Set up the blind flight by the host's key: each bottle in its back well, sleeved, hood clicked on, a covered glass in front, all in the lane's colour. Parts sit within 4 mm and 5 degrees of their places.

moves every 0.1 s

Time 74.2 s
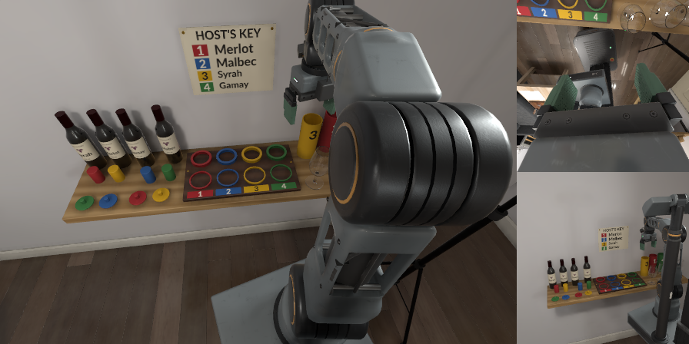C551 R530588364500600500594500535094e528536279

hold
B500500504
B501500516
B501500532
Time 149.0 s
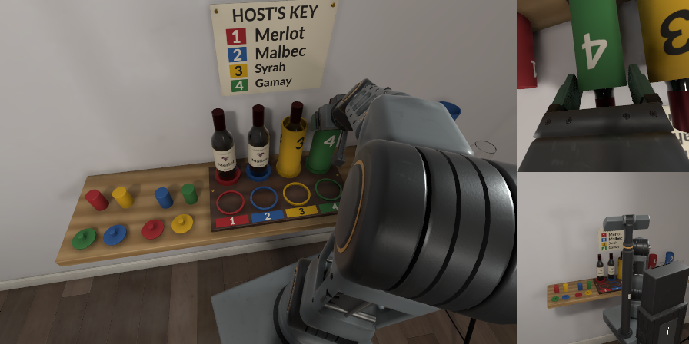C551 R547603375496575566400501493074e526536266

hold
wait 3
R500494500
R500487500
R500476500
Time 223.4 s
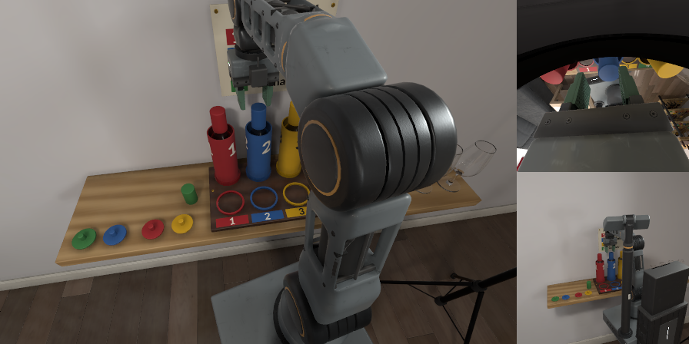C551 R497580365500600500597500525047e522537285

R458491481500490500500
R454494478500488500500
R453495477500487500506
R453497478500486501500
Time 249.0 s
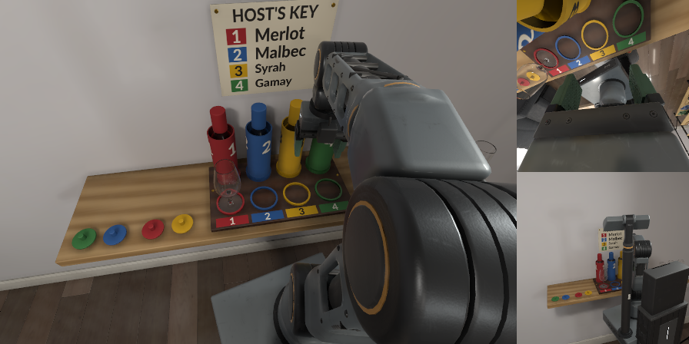C551 R536598344500600499600500491077e526537261

R554502507500518499500
R554502507501518499500
R554502506501517499500
R554503506500517499500
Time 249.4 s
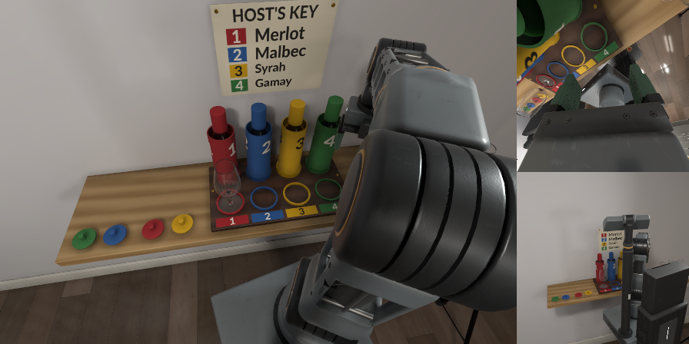C551 R560598346500600500594500465077e527536269

R554503506500517500500
R555503506500517500500
R555502506500516499500
R553503506500514499500
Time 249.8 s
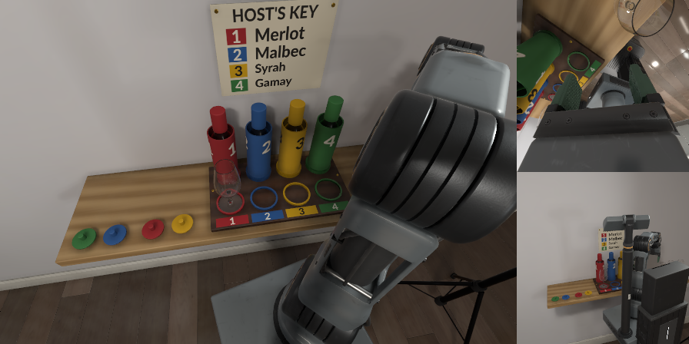C551 R583599348499600500582500443077e534537281

R550505506500510499500
R545507506500506499500
R530510504500503499500
R515511502
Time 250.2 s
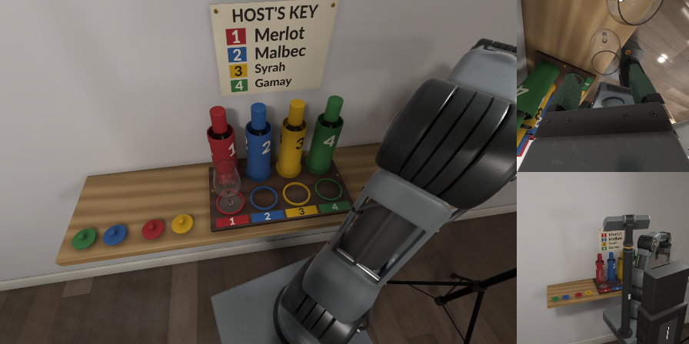C551 R602602350500600499575500434077e544540289

R505507501
hold
R500501500
hold
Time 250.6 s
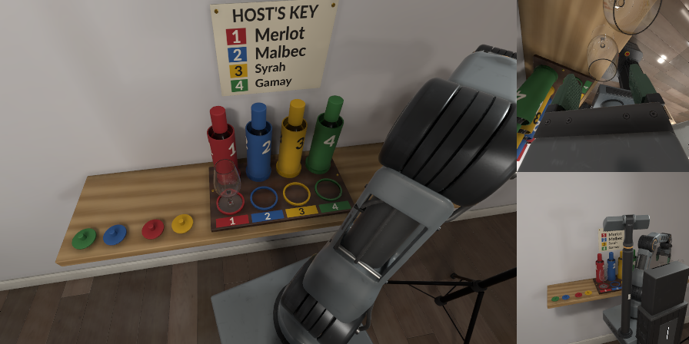C551 R603604350500600500575500434077e545540290

hold
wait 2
R501505501
R501511501
R500521501
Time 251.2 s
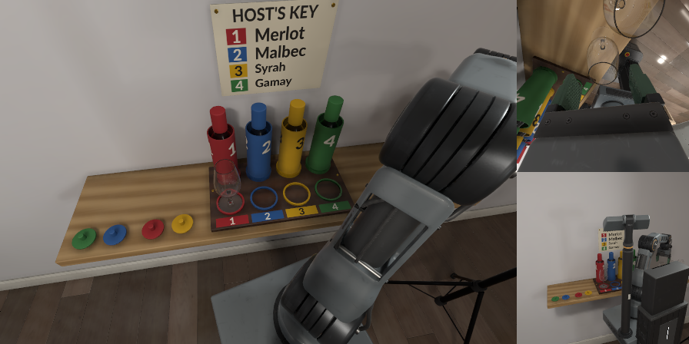C551 R603606350500600500575499434077e546541291

R500529500
R500529500
R500523500
R500517500
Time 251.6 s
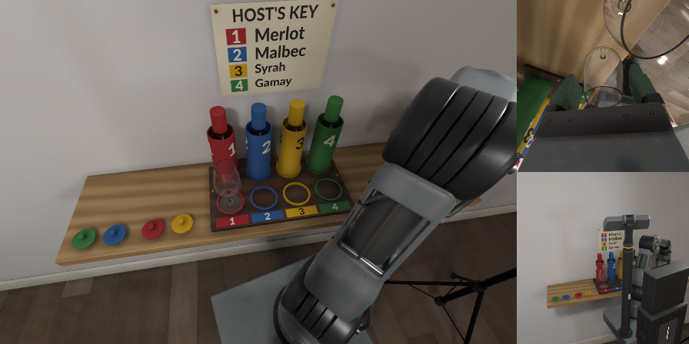C551 R603618350500600500575500434077e548542293

R500512500
R500506499
hold
R500500500
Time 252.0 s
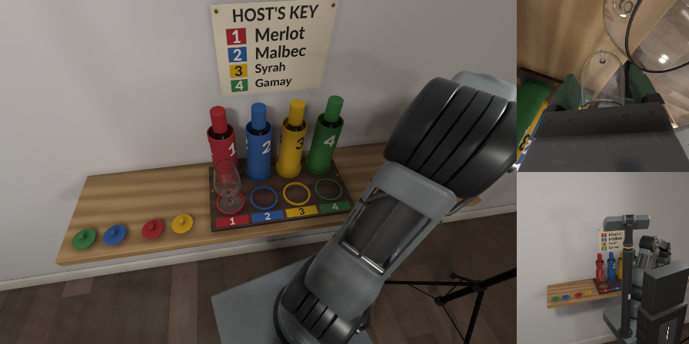C551 R603621350500600500575500434077e548542293

R500500501500501500460
R500500501500501500460
R500500500500500500460
hold
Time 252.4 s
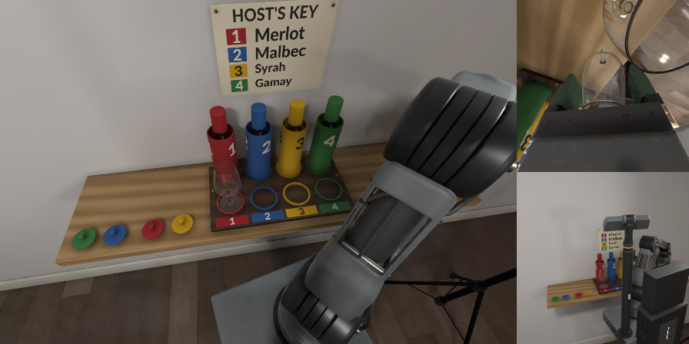C551 R603621350500600500575500434071e548542293

R500499500500500500460
R500499500500500500460
R500500500500500500490
R500500500500500500490
R500499500500500500490
hold
hold
R500500500
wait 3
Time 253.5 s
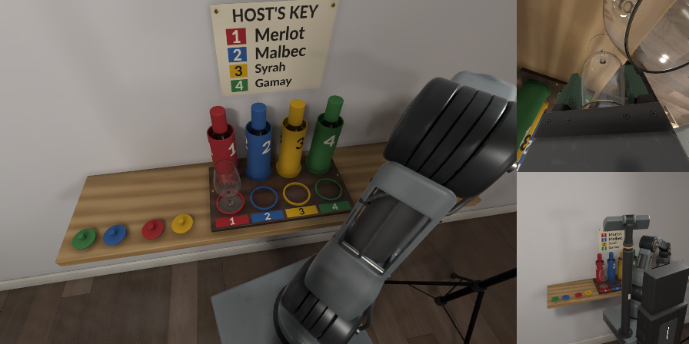C551 R603621350500600500575500434063e548542293

R500493500
R498486500
R489481498501499500500
R478479497501497500500
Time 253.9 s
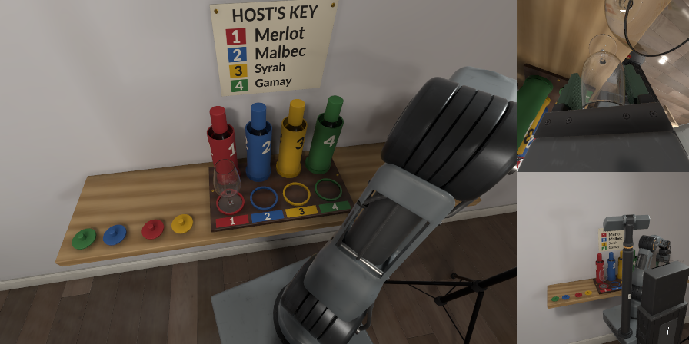C551 R601616350500600500575500434063e546541291

R464482495501493499500
R452489494501489499500
R447495493501485499500
R447498493502483499500
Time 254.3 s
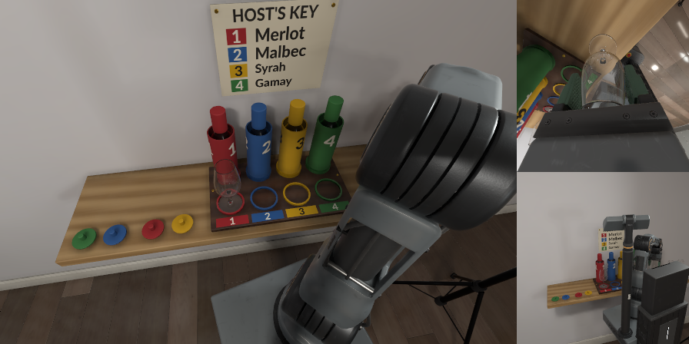C551 R582611348502600502585499447063e534537281

R447499494503482499500
R446499493502482500500
R446499493502482500500
R446499494503482500500
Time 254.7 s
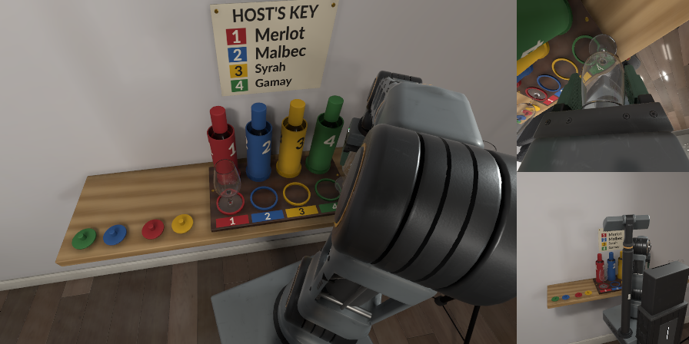C551 R559611345503600507596499472063e526536267

R446499494503482500500
R446499493503482500500
R446499493503482501500
R446499493502482501500
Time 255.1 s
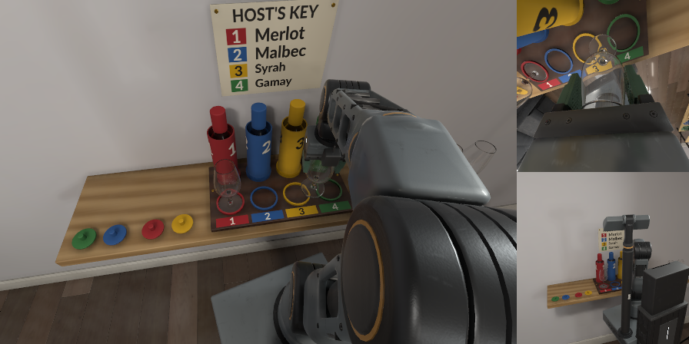C551 R535610342501599512600499499063e526537256

R446499494502483501500
R447499494502485501500
R453501494502489501500
R462504495501494501500
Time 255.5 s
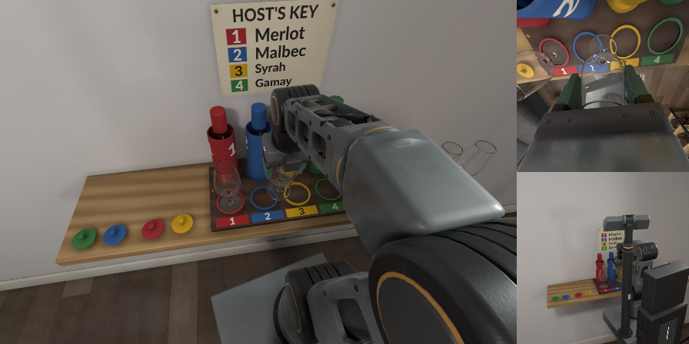C551 R512610340498599515598499521063e532538253

R475508497500497501500
R487510499
R495506500
hold
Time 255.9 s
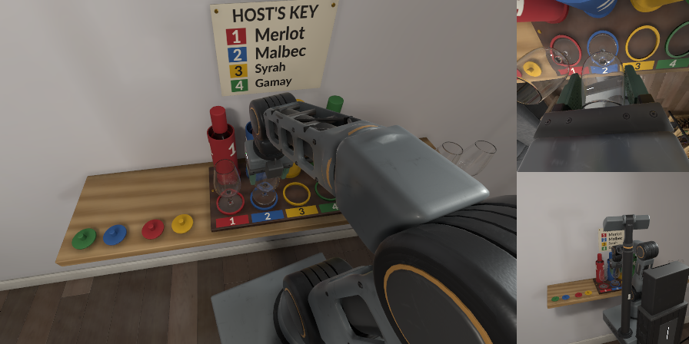C551 R505614339497599515597500523063e533538256

hold
R500500501
hold
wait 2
R500502500
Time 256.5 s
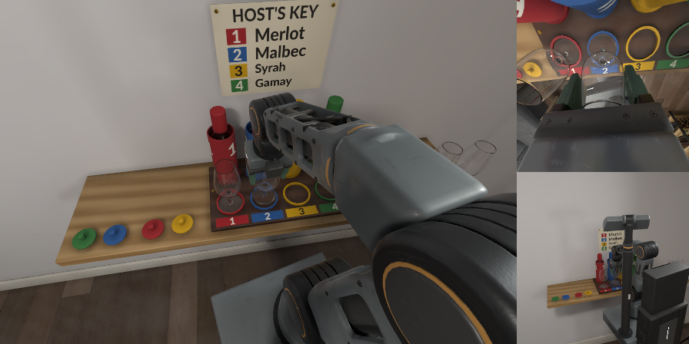C551 R505614339497599515597500523063e533538256

R499504500
R499505500
R500505499
R501503497
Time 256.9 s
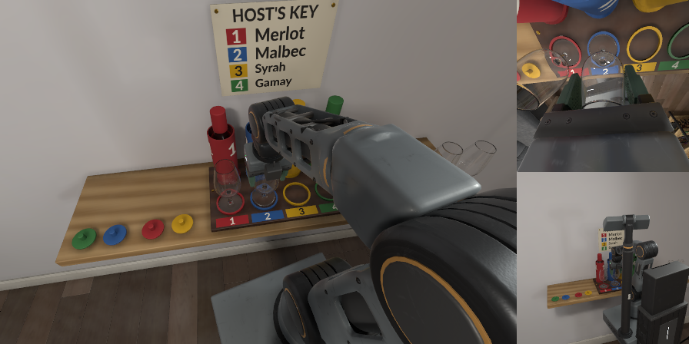C551 R505616339497599515597500523063e532537257

R501501496499500500500
R500501501495500499500
R499503507492500498500
R498505510490500498500
